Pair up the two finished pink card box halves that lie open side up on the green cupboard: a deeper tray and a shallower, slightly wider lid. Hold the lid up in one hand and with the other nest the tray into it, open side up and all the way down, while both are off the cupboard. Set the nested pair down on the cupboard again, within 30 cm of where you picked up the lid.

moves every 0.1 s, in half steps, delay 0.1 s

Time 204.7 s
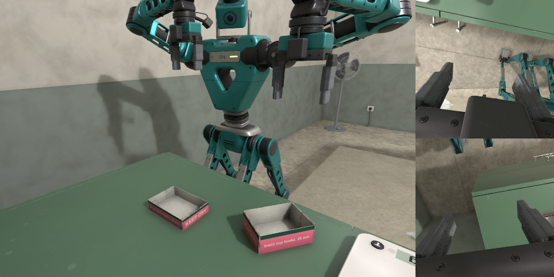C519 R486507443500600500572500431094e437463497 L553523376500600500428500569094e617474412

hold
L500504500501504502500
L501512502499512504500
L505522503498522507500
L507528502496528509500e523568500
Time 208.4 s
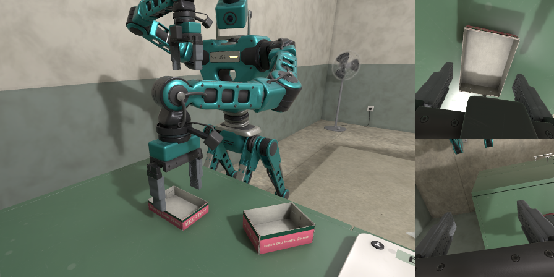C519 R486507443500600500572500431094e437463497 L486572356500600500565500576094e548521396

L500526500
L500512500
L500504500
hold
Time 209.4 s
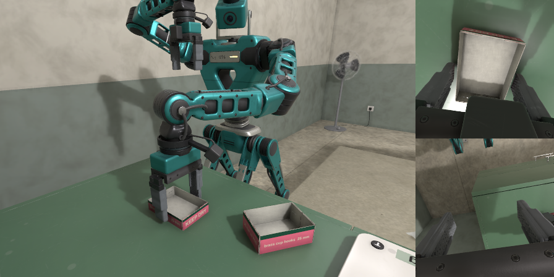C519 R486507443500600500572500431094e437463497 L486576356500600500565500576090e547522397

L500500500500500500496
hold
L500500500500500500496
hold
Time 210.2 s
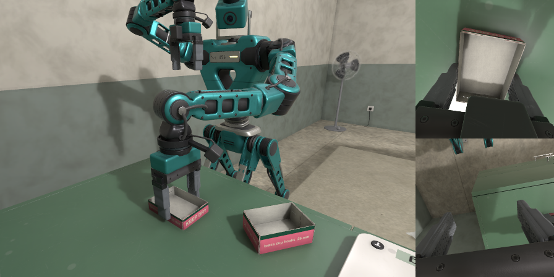C519 R486507443500600500572500431094e437463497 L486576356500600500565500576076e547522397

hold
hold
L503478503500500500506
L506460515
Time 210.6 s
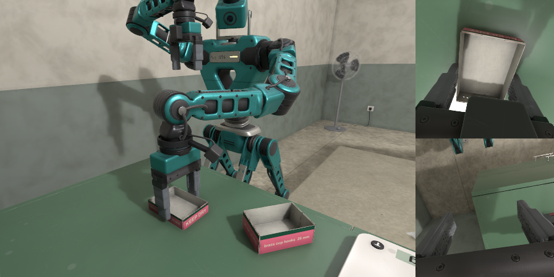C519 R486507443500600500572500431094e437463497 L486575356500600500565500576076e547522397

L513466542
L521486569
L523496577502498501500e557518497
L523502568
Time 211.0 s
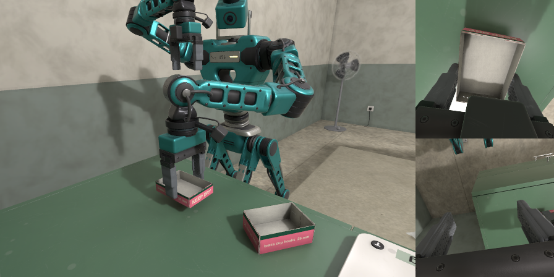C519 R486507443500600500572500431094e437463498 L490569367500600499565501576076e556524395

L516514552
L509526535
L505530517
L502524506
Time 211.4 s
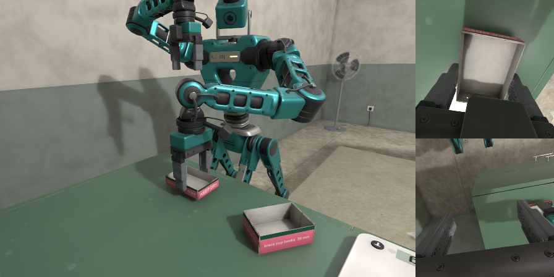C519 R486507443500600500572500431094e437463497 L493574377499600500564500577076e564528396

L501514502
L500504500
hold
hold
L500500500500500500519
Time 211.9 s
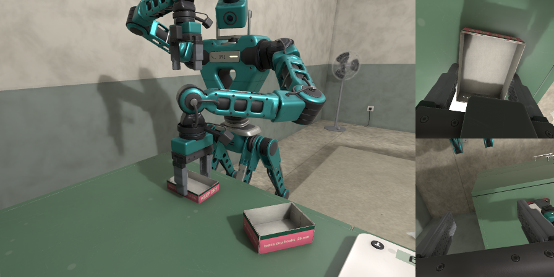C519 R486507443500600500572500431094e437463497 L493576377499600501564500577076e564529396

hold
hold
hold
hold
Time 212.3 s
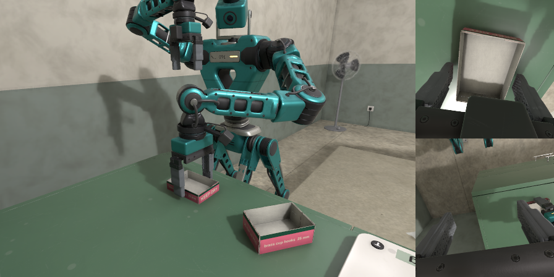C519 R486507443500600500572500431094e437463497 L493576377499600501564500577094e564529396

hold
R499506496499504498500 L500492500
R499516488500510492500 L500478500
R498526478500518485500 L499464498
R498536469501524481500 L501452498
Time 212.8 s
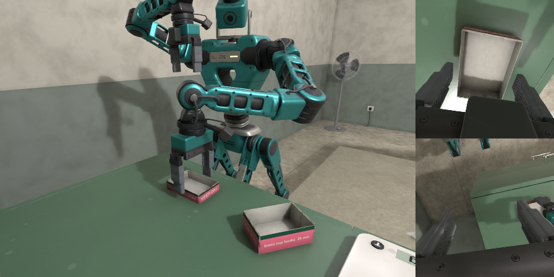C519 R486511441506600500566496425094e436466497 L493571377499600500564500577094e564527395

R497540466502526479500 L509450494500496500500
R496540464501528479500 L520456482500488500500
R498542463501528479500 L528470472500482500500
R498542463501528479500 L533484468500478500500
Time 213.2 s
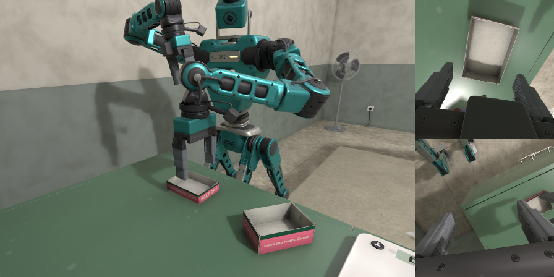C519 R485518434520598498550488414094e434473495 L496562374499600500560500580094e565524394

R496540462501528479500 L534494466500476500500
R496540462500528477500 L536498465500476500500
R496540462500528477500 L536498465500476500500
R496540462501528479500 L536496465499476498500
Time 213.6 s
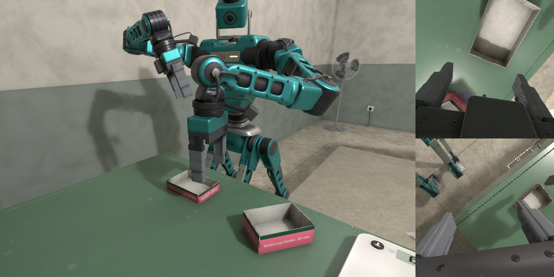C519 R485528425536593493528482406094e432482494 L504561367499600500544500590094e570522394

R496540462501528479500 L536496465499478498500
R496540462501528479500 L536498465500478500500
R496540462501528479500 L536498465500476500500
R496540462500528477500 L536498465500476500500
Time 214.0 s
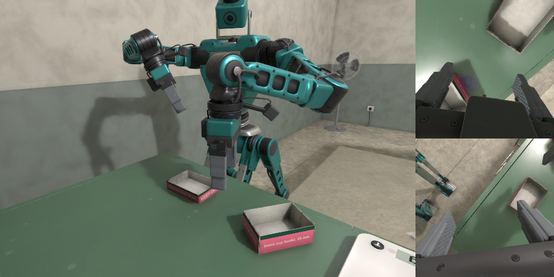C519 R484537417548586485504481402094e431491493 L512560359499600500527500596094e575521393

R496538462500528477500 L535500468500478500500
R493538460501528479500 L537500467500478500500
R495538460501528479500 L536498465500476500500
R493540460501528479500 L536498465499476498500
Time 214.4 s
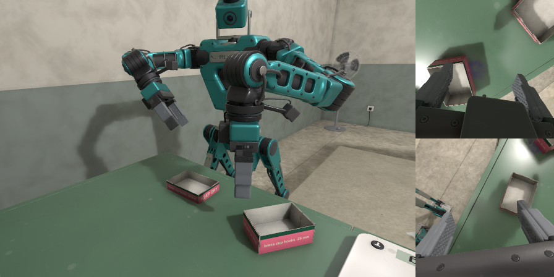C519 R483545408558577474479483404094e431501493 L520560351499600500509500600094e579520393

R493540460501528479500 L534500466499478498500
R493538460500528477500 L533500468500478500500
R493536460500528477500 L531500471500480500500
R491536461501528479500 L528500472500482500500
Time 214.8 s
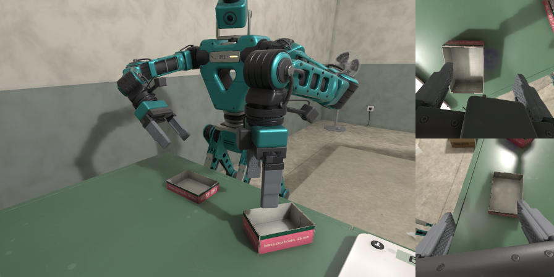C519 R481555398564566460454490412094e434513492 L528560343500600500490500600094e581518393

R493534465501524481500 L524500475498484501500
R494530469502522483500 L521500480498486501500
R495524474501518487500 L519500485500490500500
R495520481499514490500 L515500486500492500500
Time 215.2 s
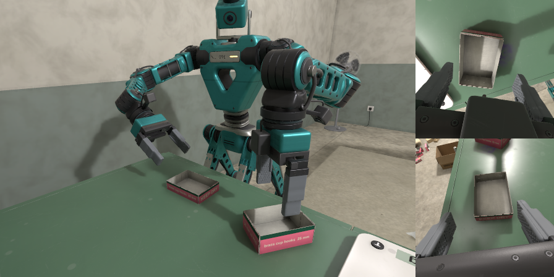C519 R480561391564559451440498420094e437519491 L533560339500600500480500598094e581518393

R497514488500510494500 L510500491499494498500
hold
R499500498
R500500500 L500500500500500500500
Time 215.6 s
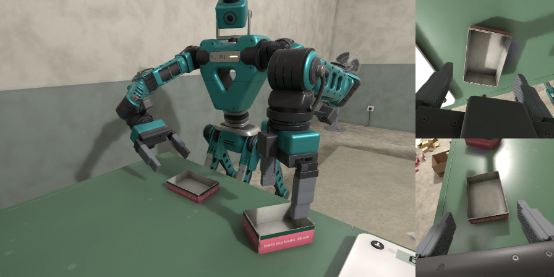C519 R479564389563556447436500423094e438522491 L535560337500600500477500597094e581517393

hold
R503510497 L498510501
R511526489 L498530499
R517536485 L499544498501500502496
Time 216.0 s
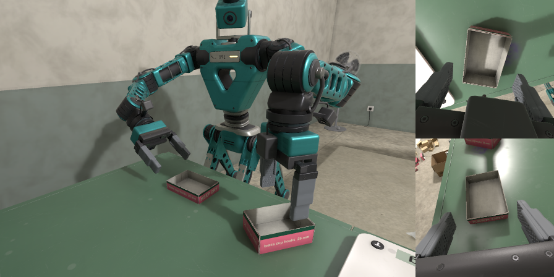C519 R480565389563556447436500423094e439522491 L534561337500600500477500597094e581517393

R519538485498500499500 L501546498
R515532488 L500538500
R510526491 L500530500500500500496e500504500
R505516495 L500518500
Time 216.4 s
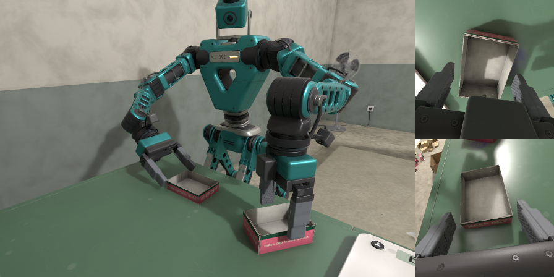C519 R483573385564555446436500423094e446527487 L534571337499600500477500597086e581521394

R504506499
R500500500
L500500500
hold
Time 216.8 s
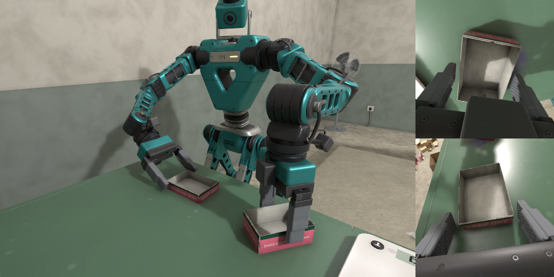C519 R484575385564555446436500423094e448528486 L534572337499600500477500597086e581521394

R500500500501500502496 L500500500500500500496
hold
R500500500500500500500
R500500500499500498496
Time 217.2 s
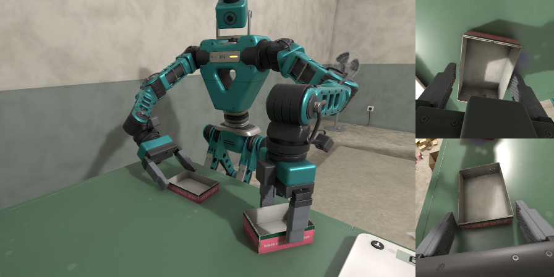C519 R484574385563556446436500423090e447527486 L534572337499600500477500597082e581521394

L500500500500500500496
R500500500500500500496
L500500500500500500496
R500500500500500500496
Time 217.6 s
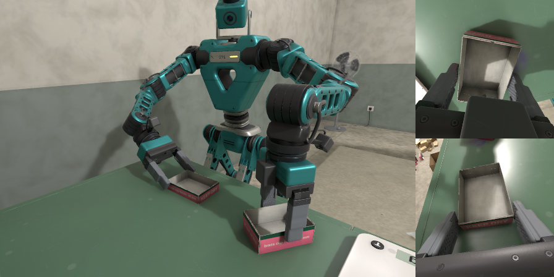C519 R484574385564555446436500423082e448528486 L534572337499600500477500597074e581521394

L500500500500500500496
R500500500500500500496
L500500500500500500496
R500500500500500500496
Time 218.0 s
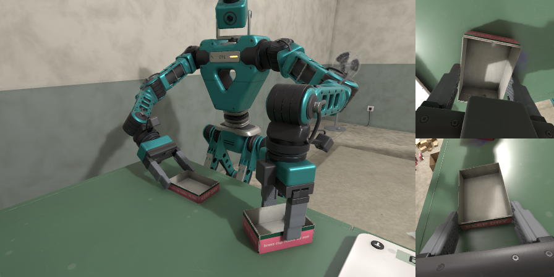C519 R484574385564555446436500423077e448528486 L534572337499600500477500597071e581521394

L500500500500500500496
R500500500500500500496
L500500500500500500506
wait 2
R500488500 L499474502
R501478502500500500506 L496448507
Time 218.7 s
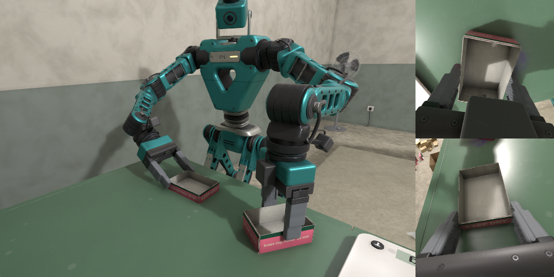C519 R484574385564555446436500423076e448528486 L534572337500600500477500597070e581521394

R503468503 L489430522499508498500
R505464505500498500500 L479426539499516498500
R513462509500492500500e484474502 L471440555497524497500
R521464517500488500500 L468458567495532497500
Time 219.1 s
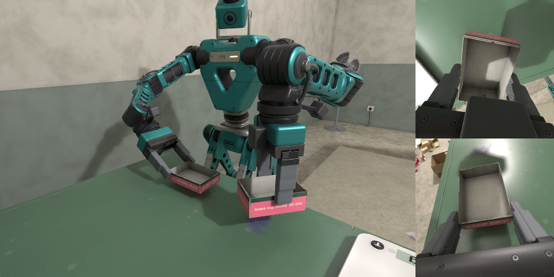C519 R485566386565555448438500422075e443523487 L530555345501600498488502599070e584517393

R524470520500488500500 L465468570495534497500
R524476520500488500500 L465468570495534495500e508484498
R522480519500488500500 L465468570495536495500e504466493
R521484517500488500500 L465466570497536497500e504460493
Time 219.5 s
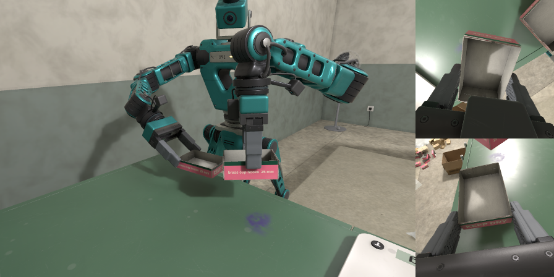C519 R491560391569556454445500416075e441520488 L522548361503600492515507599070e586513393

R518486514500490500500 L464468572497534497500e492466492
R513488511499492498500 L464468572495534497500e490468492
R511490511499494498500 L463472570495534497500e483468492
R508492508500496500500 L463478564497528497500e477464492
